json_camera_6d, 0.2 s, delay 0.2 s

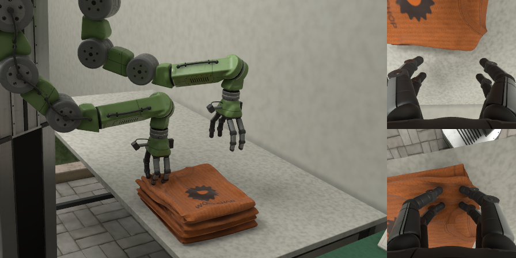R -126 163 1559, -9 94 34, -43 -34 83, 30, tips 18 -24 147, 18 23 147, -18 23 147, -18 -22 146. L 112 38 1606, -8 94 34, -52 -33 79, 109, tips 18 62 147, 18 -63 147, -18 -63 147, -18 62 147. Base. Camera 775, 8 -94 -34
{"right": {"position": [-0.126, 0.163, 1.559], "rotation": [-0.897, 0.076, -0.436, -0.435, -0.342, 0.833], "gripper": 0.030, "thumb": [0.018, -0.024, 0.147], "index": [0.018, 0.023, 0.147], "middle": [-0.018, 0.023, 0.147], "ring": [-0.018, -0.022, 0.146]}, "left": {"position": [0.112, 0.038, 1.606], "rotation": [-0.853, 0.112, -0.510, -0.516, -0.331, 0.790], "gripper": 0.109, "thumb": [0.018, 0.062, 0.147], "index": [0.018, -0.063, 0.147], "middle": [-0.018, -0.063, 0.147], "ring": [-0.018, 0.062, 0.147]}, "base": [0.000, 0.000, 0.000]}

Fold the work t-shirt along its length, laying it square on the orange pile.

{"right": {"position": [-0.126, 0.160, 1.558], "rotation": [-0.897, 0.076, -0.436, -0.434, -0.342, 0.833], "gripper": 0.037, "thumb": [0.018, -0.027, 0.147], "index": [0.018, 0.025, 0.147], "middle": [-0.018, 0.026, 0.146], "ring": [-0.018, -0.026, 0.147]}, "left": {"position": [0.112, 0.038, 1.606], "rotation": [-0.853, 0.112, -0.510, -0.516, -0.331, 0.790], "gripper": 0.109, "thumb": [0.018, 0.062, 0.147], "index": [0.018, -0.063, 0.147], "middle": [-0.018, -0.063, 0.147], "ring": [-0.018, 0.063, 0.147]}, "base": [0.000, 0.000, 0.000]}
